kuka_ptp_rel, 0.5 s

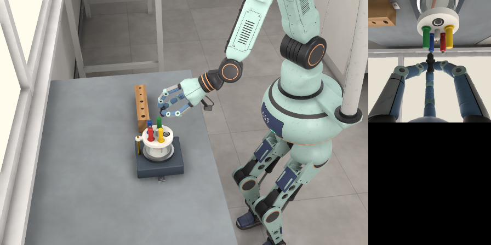R joints -14 10 136 51 -38 -86, 500 11 230, 79 -28 -55, 55 73 41, 12, tips 0 -12 146, 13 9 146, -11 7 145. Torso joints 273. Base. Camera 866 1035 1109, -30 -69 -66, -92 39 0

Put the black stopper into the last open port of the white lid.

PTP_REL {A1 -1.63, A2 8.13, A3 0.86, A4 -7.36, A5 -6.55, A6 9.85}
GRIP(0.5)
